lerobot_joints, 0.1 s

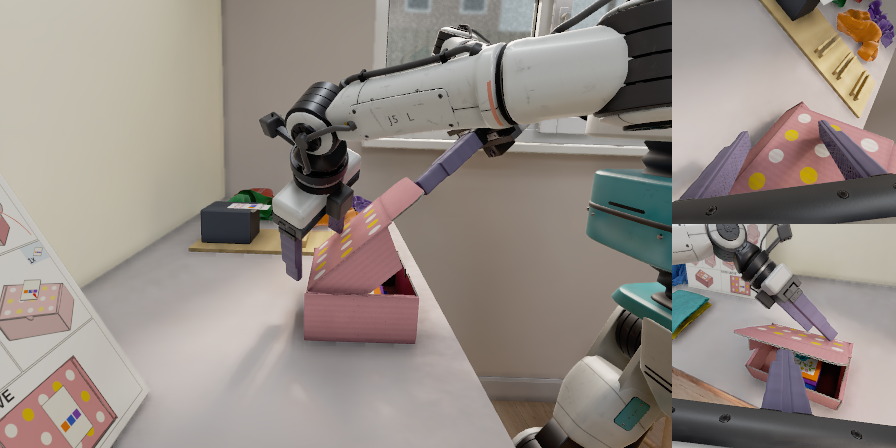R joints 111 32 -108 141 41 -71 114, 433 -16 195, 72 35 -60, 28 -94 -22, 0. L joints 86 19 -97 59 128 -56 -9, 592 -29 91, 2 -67 -74, -58 -61 54, 96. Torso joints 323. Camera 584 652 277, -3 -98 -21, -100 3 3
{"right_j1.pos": 111.0, "right_j2.pos": 31.6, "right_j3.pos": -107.8, "right_j4.pos": 141.4, "right_j5.pos": 40.5, "right_j6.pos": -71.5, "right_j7.pos": 114.4, "right_grip.pos": 0, "left_j1.pos": 86.4, "left_j2.pos": 18.8, "left_j3.pos": -96.9, "left_j4.pos": 59.2, "left_j5.pos": 128.3, "left_j6.pos": -56.3, "left_j7.pos": -8.7, "left_grip.pos": 75, "t1.pos": 323.4}

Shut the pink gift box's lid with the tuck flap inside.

{"right_j1.pos": 112.4, "right_j2.pos": 30.2, "right_j3.pos": -105.6, "right_j4.pos": 139.7, "right_j5.pos": 45.8, "right_j6.pos": -72.5, "right_j7.pos": 114.6, "right_grip.pos": 0, "left_j1.pos": 86.7, "left_j2.pos": 18.5, "left_j3.pos": -96.2, "left_j4.pos": 58.7, "left_j5.pos": 128.7, "left_j6.pos": -58.3, "left_j7.pos": -10.1, "left_grip.pos": 75, "t1.pos": 323.4}
